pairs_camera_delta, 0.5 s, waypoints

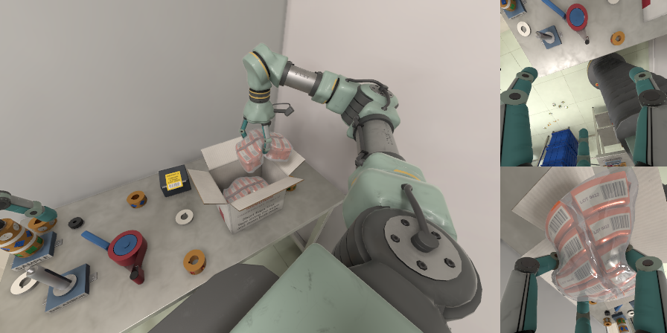R 27 -86 644, 0 72 69, -58 57 -59, 57, tips 0 -34 147, 43 25 147, -24 12 147. L -357 106 234, -1 72 70, 75 -46 48, 142, tips 0 82 147, 71 -41 147, -71 -41 147. Base. Head -41 43. Camera 1481, 0 -73 -69

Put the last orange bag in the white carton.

R: position x=-43 y=+25 z=-6 rotation rx=-0.6 ry=-4.4 rz=-3.8 grip=-15 thumb thumb_x=+0 thumb_y=+2 thumb_z=+0 index index_x=-5 index_y=-4 index_z=-1 middle middle_x=+2 middle_y=+0 middle_z=+0 | L: position x=+0 y=+0 z=+0 | base forward=+0 left=+0 turn_left=+0.0
